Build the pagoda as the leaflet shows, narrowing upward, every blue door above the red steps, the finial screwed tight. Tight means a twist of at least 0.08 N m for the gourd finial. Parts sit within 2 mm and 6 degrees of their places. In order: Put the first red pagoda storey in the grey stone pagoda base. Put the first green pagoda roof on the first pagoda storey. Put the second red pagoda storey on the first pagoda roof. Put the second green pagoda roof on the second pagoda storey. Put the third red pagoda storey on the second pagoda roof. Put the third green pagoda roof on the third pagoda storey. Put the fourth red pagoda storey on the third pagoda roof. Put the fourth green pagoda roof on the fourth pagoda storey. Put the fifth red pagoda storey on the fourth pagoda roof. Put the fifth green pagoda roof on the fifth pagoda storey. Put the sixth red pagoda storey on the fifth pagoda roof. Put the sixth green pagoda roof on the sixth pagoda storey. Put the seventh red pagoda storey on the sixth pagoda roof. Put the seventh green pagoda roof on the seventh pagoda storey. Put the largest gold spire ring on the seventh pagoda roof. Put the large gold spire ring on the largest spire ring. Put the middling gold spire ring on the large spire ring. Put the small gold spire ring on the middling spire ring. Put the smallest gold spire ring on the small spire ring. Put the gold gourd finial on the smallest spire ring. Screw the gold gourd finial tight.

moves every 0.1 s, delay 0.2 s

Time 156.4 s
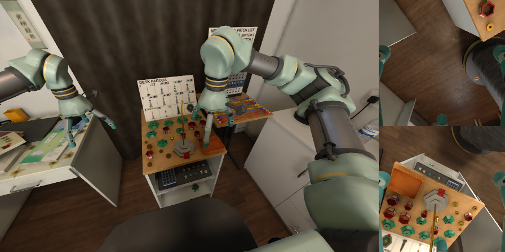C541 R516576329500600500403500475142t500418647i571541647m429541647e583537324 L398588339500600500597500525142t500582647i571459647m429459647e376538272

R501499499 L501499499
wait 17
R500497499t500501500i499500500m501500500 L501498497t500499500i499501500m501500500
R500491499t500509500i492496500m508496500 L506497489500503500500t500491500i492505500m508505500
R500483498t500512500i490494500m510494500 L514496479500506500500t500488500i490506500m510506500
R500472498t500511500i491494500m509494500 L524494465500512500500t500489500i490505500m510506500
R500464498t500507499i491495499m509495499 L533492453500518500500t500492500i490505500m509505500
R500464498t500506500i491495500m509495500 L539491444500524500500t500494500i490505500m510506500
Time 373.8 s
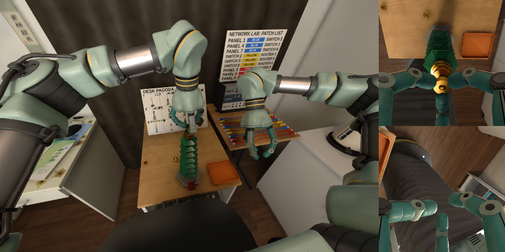C541 R556589311513580442517440421023t500484633i518510647m482511646e608536308 L497574325503600502573497569017t500517632i514492632m485492632e430529300

hold
hold
L500499499t500498499i496503497m505502497
hold
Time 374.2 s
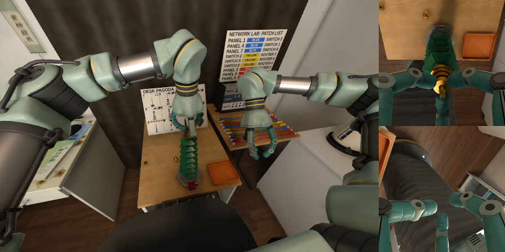C541 R556589311513580442517441421023t500484633i518510647m482511646e608536308 L497577325503600502573497569017t500517632i514492632m485492632e430530301

hold
Li497502498m504502498
Lt500499500i499501500m501501500
Lt500501500i501500500m499500500
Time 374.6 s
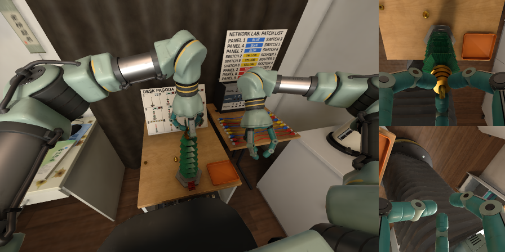C541 R556589311513580442517441421023t500484633i518510647m482511646e608536308 L497577325503600502573497569019t500518632i515492632m485492632e430530301

Lt500502500i502499500m498499500
Lt500504500i503498500m497498500
hold
Lm498499500
Li501499500
Li501499500m499499500
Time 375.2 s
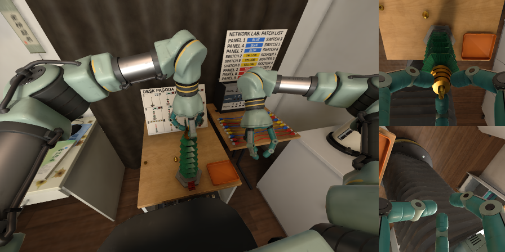C541 R556589311513580442517440421023t500484633i518510647m482511646e608536308 L497577325503600502573497569026t500522632i518489632m482490632e430530301

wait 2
L498488499
L494480500
L478486504e485496496
L461505509500501500500
L448529513500505500500
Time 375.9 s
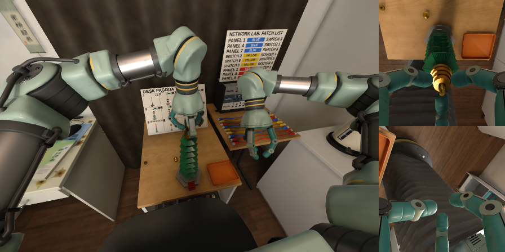C541 R556589311513580442517440421023t500484633i518510647m482511646e608536307 L496573326503600502573497569027t500522632i519489632m481489632e429527300

L443544515499509500500
L444553515499512500500
L446556514500514501500
L448557513500515501500
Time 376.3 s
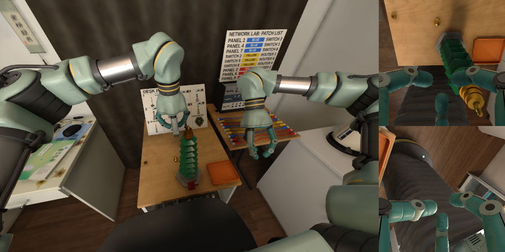C541 R556589311513580442517440421023t500484633i518510647m482511646e608536308 L480583330503600501577497564027t500522632i519489632m481489632e414536298

L449557512500516501500
L449558512500516501500
L449559513500516501500
L450560513500516501500
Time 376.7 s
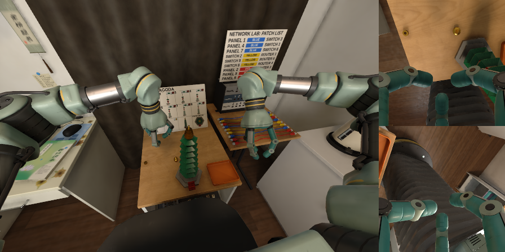C541 R556589311513580442517441421023t500484633i518510647m482511646e608536307 L464600335502600500586498552027t500522632i519489632m481489632e404545296

L453561512500515501500e480537488
L457561511501513501500e485537490
L463559509501511501500e490538491
L474551506501507501500
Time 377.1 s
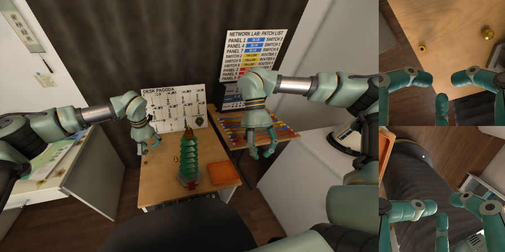C541 R556589311513580442517441421023t500484633i518510647m482511646e608536307 L446623340501600500595499533027t500522632i519489632m481489632e394559291

L486540502500505500500
L495524500501502500500
L499511499
hold
